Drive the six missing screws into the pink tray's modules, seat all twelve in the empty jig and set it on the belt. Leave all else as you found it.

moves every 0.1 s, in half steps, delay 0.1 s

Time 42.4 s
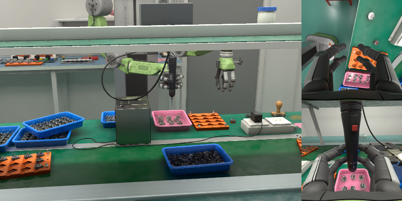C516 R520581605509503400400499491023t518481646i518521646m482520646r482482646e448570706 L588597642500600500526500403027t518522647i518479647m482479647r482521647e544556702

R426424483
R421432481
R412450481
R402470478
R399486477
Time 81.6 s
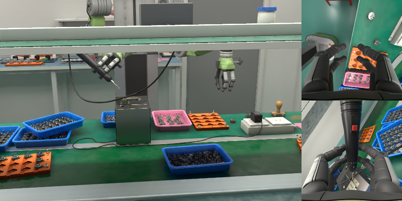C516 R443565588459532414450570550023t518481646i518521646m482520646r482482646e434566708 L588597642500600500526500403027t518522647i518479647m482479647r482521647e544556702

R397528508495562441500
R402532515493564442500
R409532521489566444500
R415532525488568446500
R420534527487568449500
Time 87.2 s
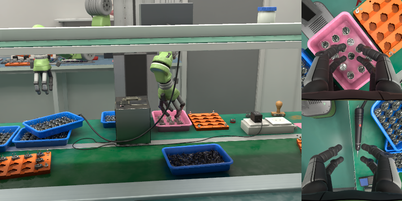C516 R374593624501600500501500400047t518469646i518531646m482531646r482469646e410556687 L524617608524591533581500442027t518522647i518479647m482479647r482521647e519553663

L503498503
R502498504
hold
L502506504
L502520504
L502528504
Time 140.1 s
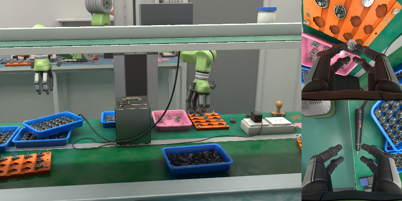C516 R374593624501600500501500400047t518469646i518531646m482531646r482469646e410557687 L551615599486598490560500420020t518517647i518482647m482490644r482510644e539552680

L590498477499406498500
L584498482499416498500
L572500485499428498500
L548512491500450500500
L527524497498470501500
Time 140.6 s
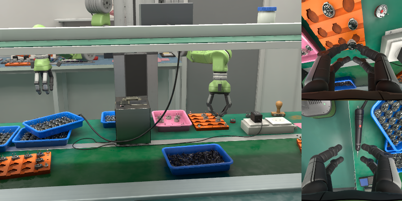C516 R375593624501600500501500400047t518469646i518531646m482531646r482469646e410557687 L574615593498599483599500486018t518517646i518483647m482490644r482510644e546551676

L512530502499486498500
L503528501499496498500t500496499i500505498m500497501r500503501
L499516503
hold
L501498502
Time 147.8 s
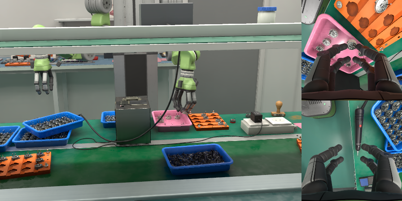C516 R374593625502600500501500400047t518469646i518531646m482531646r482469646e410557687 L537615609488598487572500431020t518517647i518482647m482490644r482510644e532560694

L612500472500490500500
L587512479
L557524487499496498500
L526530495
L507528501
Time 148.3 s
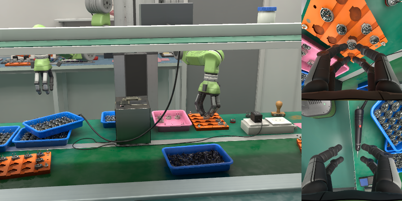C516 R375593624501600500501500400047t518469646i518531646m482531646r482469646e410557687 L561619603488598487577501436020t518518647i518482647m482490644r482510644e542556684

L501516502
hold
hold
hold
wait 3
L497498499502498499500
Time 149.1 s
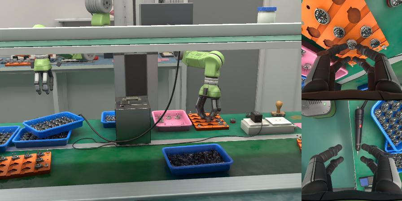C516 R374593624501600500501500400047t518469646i518531646m482531646r482469646e410557687 L561622603489598487577500436020t518517647i518482647m482490644r482510644e542557684

L497500497503496497500
L497502499
hold
L501502502
L501502502
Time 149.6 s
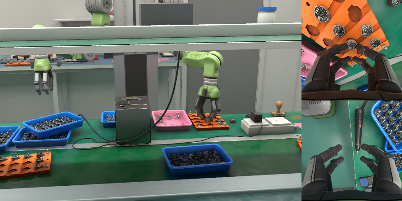C516 R374593624501600500501500400047t518469646i518531646m482531646r482469646e410557687 L561622602491599488578500437020t518517647i518482647m482490644r482510644e542557683

L499502503
L499502503
L501504502
hold
hold
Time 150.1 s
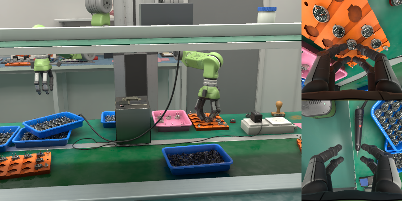C516 R374593624501600500501500400047t518469646i518531646m482531646r482469646e410557687 L561623602491599488578500437020t518517647i518482647m482490644r482510644e542557683

L499500503
hold
hold
L501496502
L501492502
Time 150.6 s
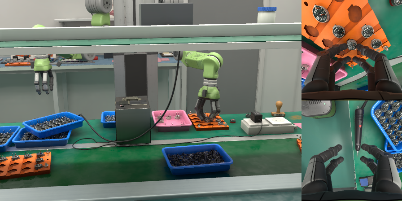C516 R374593624501600500501500400047t518469646i518531646m482531646r482469646e410557687 L561623602491599488578500437020t518518647i518482647m482490644r482510644e542557683

L501490502
L501492502
hold
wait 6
L499500503
L499502503502498499500
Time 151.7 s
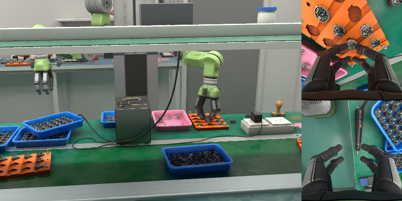C516 R374593624501600500501500400047t518469646i518531646m482531646r482469646e410557687 L561622602491599488578500437020t518518647i518482647m482490644r482510644e542557683

L501502502
L501502502
L501502502
L501502502
L502504504
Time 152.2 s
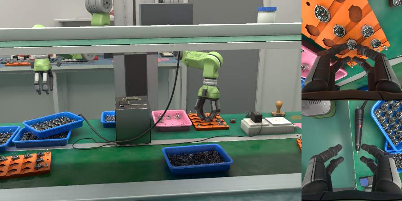C516 R374593624501600500501500400047t518469646i518531646m482531646r482469646e410557687 L561623602491599489578500438020t518518647i518482647m482490644r482510644e542557683

hold
L499502503
hold
L499502503
hold
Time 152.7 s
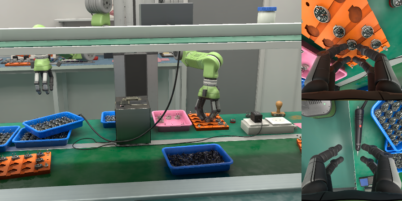C516 R374593625501600500501500400047t518469646i518531646m482531646r482469646e410557687 L561623603491599489578500438020t518518647i518482646m482490644r482510644e542557683

hold
L499498503
L499494503
L501494502
L501492502
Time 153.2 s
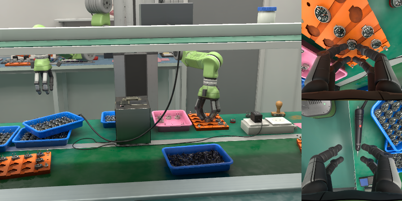C516 R374593624501600500501500400047t518469646i518531646m482531646r482469646e410557687 L561623603491599489578500438020t518518647i518482647m482490644r482510644e541557683

hold
hold
hold
hold
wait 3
L498500501501500493500
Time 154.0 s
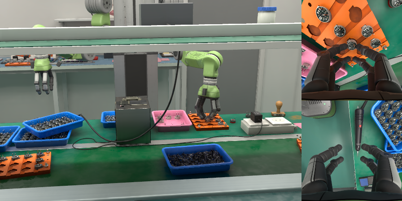C516 R374593624501600500501500400047t518469646i518531646m482531646r482469646e410557687 L561622603491599489578500438020t518518647i518482647m482490644r482510644e541557683

L498500501503500486500
L498500501502500488500
L501502502
L501504502
hold
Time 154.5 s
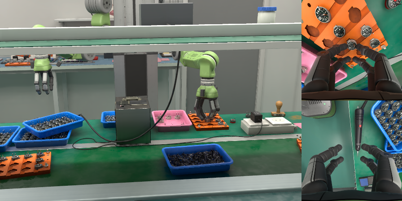C516 R374593624501600500501500400047t518469646i518531646m482531646r482469646e410557687 L561623603498599490578495438020t518518647i518482647m482490644r482510644e540557683

L501502502
L501502502
L499502503
L499502503
hold
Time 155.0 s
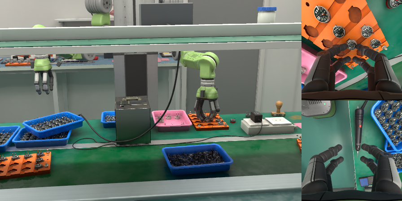C516 R374593624501600500501500400047t518469646i518531646m482531646r482469646e410557687 L560624603498599490578495438020t518518647i518482647m482490644r482510644e540557683

hold
L502500504
Lt500494498i500506498
L500500504t500498499i500502499
Lt500501500i500499500m500499500r500501500
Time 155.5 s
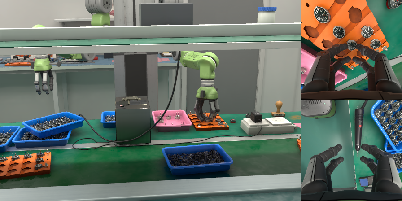C516 R374593624501600500501500400047t518469646i518531646m482531646r482469646e410557687 L561624603498599490578495438020t518518647i518482647m482490644r482510644e540557683

Lt500502500i500499500m500498500r500502500
Lt500502500i500498500m500497500r500503500
Lt500502500i500497500m500497500r500503500
Lt500503500m500497500r500503500
hold
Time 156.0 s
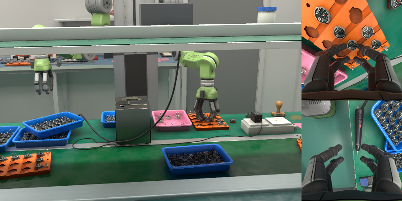C516 R374593624501600500501500400047t518469646i518531646m482531646r482469646e410557687 L560624603498599490578495438026t518521647i518479647m482487644r482513644e540557683

Lt500501500m500495501r500505501
Lt500499500m500494502r500506502
Lm500494502r500506502
hold
Lm500497501r500503501
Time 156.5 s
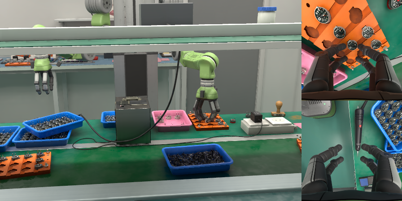C516 R374593624501600500501500400047t518469646i518531646m482531646r482469646e410557687 L560624603498599490578495438027t518522647i518478647m482480646r482520646e540557683

hold
L501498502
hold
L501494502
L501480502
L497464503502500499500
L479460513507498495500
L457466527516498491500
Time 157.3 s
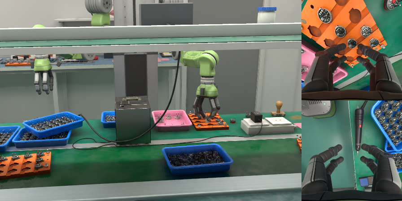C516 R374593624501600500501500400047t518469646i518531646m482531646r482469646e410557687 L560620603498600490578495438027t518522647i518478647m482479647r482521647e539556683

L426482542526496485500
L403494554535494479500
L391498561540494477500
L393494560538496477500
L412496550532496482500
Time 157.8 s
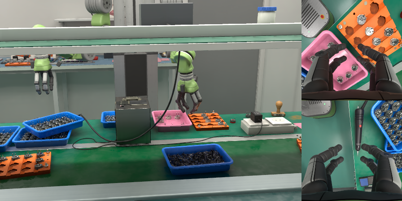C516 R374593625501600500501500400047t518469646i518531646m482531646r482469646e410557687 L540615615514598515580498441027t518522647i518478647m482479647r482521647e528553683

L436502538525496487500
L465510521515498494500
L489514509
L499510503
hold
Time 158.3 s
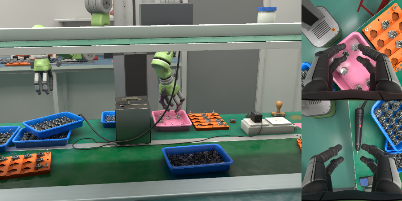C516 R374593624501600500501500400047t518469646i518531646m482531646r482469646e410557687 L525616624524591533582500442027t518522647i518478647m482479647r482521647e521550679

hold
hold
hold
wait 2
L504514505
L504526505
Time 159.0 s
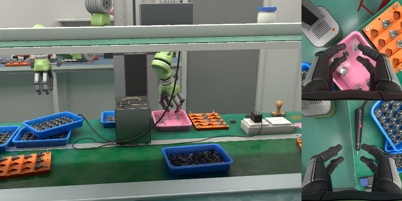C516 R374593624501600500501500400047t518469646i518531646m482531646r482469646e410557687 L525617624523591533582500442027t518522647i518478647m482479647r482521647e521550679

L503522503
L503514501
L503510501
L502506499
L501502493
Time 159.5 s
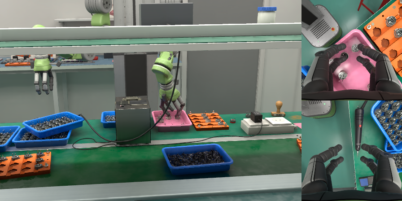C516 R374593624501600500501500400047t518469646i518531646m482531646r482469646e410557687 L526622624523591533582500442027t518522647i518478647m482479646r482521647e521553679

L503502486
L504502479
L505502481m500499501
L504500490
Lm500498501
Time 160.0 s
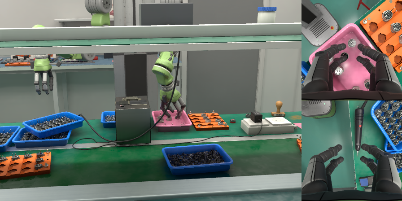C516 R374593624501600500501500400047t518469646i518531646m482531646r482469646e410557687 L526622619523591533582501442027t518522647i518478647m482479646r482521647e521551674

hold
hold
L502484504
L500466504499504498500
L496458506499528498500
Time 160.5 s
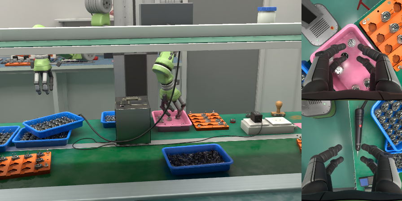C516 R374593624501600500501500400047t518469646i518531646m482531646r482469646e410557687 L526620619523591533581500442027t518522647i518478647m482478647r482521647e521550674

L490464513500552500500m500501500
L488482518500564500500
L487502516502564499500
L493516509502542499500
L499518503
